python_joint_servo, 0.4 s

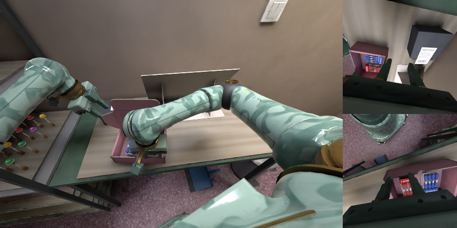R joints 78 25 -88 122 108 -119 -19, 365 -67 89, 7 -3 -100, 44 90 0, 44. L joints 81 16 -62 66 112 -105 143, 599 51 163, 2 -36 -93, 91 -38 17, 44. Torso joints 306. Base. Head -27 47. Camera 148 -36 541, 61 -31 -73, -45 -89 0
right.servo_j([1.366, 0.443, -1.528, 2.125, 1.878, -2.077, -0.331])
right.gripper.move(0.044)
left.servo_j([1.414, 0.271, -1.090, 1.145, 1.961, -1.836, 2.503])
left.gripper.move(0.044)
torso.move(0.306)
base.move(0.000, 0.000, 0.000)
head.move(-0.468, 0.825)

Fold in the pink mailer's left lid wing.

right.servo_j([1.345, 0.444, -1.532, 2.114, 1.856, -2.070, -0.347])
left.servo_j([1.378, 0.344, -1.110, 1.272, 2.204, -1.990, 2.645])
head.move(-0.466, 0.824)
